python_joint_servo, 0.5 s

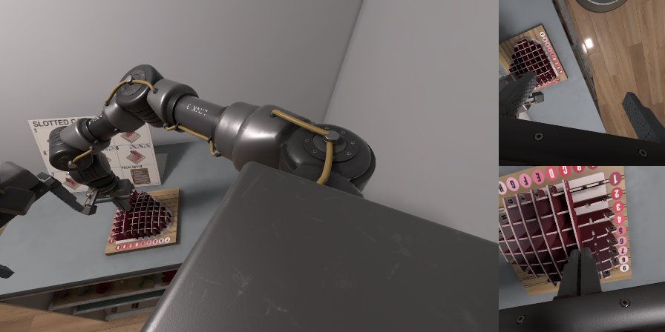R joints 87 18 -117 67 -63 9 -162, 611 -222 106, 0 0 -100, 83 56 0, 1. L joints 134 -11 -121 95 -45 40 -160, 454 -56 394, 0 0 -100, 0 100 0, 110. Torso joints 856. Base. Head -66 49. Camera 83 -71 729, 27 -60 -75, -91 -41 0
right.servo_j([1.526, 0.309, -2.046, 1.165, -1.101, 0.149, -2.834])
right.gripper.move(0.001)
left.servo_j([2.346, -0.196, -2.110, 1.652, -0.791, 0.702, -2.791])
left.gripper.move(0.110)
torso.move(0.856)
base.move(0.000, 0.000, 0.000)
head.move(-1.144, 0.855)

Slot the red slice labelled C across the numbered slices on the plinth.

right.servo_j([1.512, 0.303, -2.051, 1.149, -1.090, 0.147, -2.840])
right.gripper.move(0.017)
